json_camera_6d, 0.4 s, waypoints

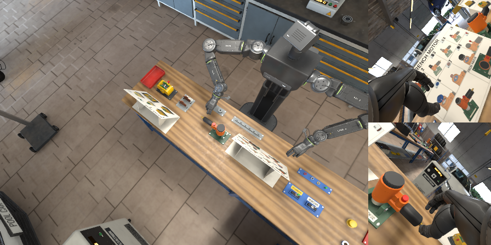R 201 -86 1450, -2 43 90, -60 72 -35, 34, tips 13 16 104, 20 62 106, 6 63 106, -8 34 56, -18 32 50. L 696 201 1270, -11 58 81, 88 -31 35, 34, tips 12 -16 104, 20 -62 106, 6 -62 105, -9 -34 55, -18 -33 50. Base. Camera 1548, -12 -35 -93
{"right": {"position": [0.201, -0.086, 1.450], "rotation": [0.798, 0.550, -0.248, -0.603, 0.715, -0.353], "gripper": 0.034, "thumb": [0.013, 0.016, 0.104], "index": [0.020, 0.062, 0.106], "middle": [0.006, 0.063, 0.106], "ring": [-0.008, 0.034, 0.056], "little": [-0.018, 0.032, 0.050]}, "left": {"position": [0.696, 0.201, 1.270], "rotation": [-0.455, -0.750, 0.480, 0.884, -0.314, 0.347], "gripper": 0.034, "thumb": [0.012, -0.016, 0.104], "index": [0.020, -0.062, 0.106], "middle": [0.006, -0.062, 0.105], "ring": [-0.009, -0.034, 0.055], "little": [-0.018, -0.033, 0.050]}, "base": [0.000, 0.000, 0.000]}

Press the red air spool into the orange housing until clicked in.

{"right": {"position": [0.178, -0.182, 1.482], "rotation": [0.928, 0.352, -0.121, -0.356, 0.747, -0.562], "gripper": 0.034, "thumb": [0.013, 0.016, 0.104], "index": [0.020, 0.062, 0.105], "middle": [0.006, 0.063, 0.106], "ring": [-0.008, 0.034, 0.056], "little": [-0.017, 0.033, 0.050]}, "left": {"position": [0.697, 0.201, 1.270], "rotation": [-0.453, -0.753, 0.478, 0.885, -0.316, 0.341], "gripper": 0.034, "thumb": [0.012, -0.016, 0.104], "index": [0.020, -0.062, 0.106], "middle": [0.006, -0.062, 0.105], "ring": [-0.009, -0.034, 0.055], "little": [-0.017, -0.033, 0.050]}, "base": [0.000, 0.000, 0.001]}
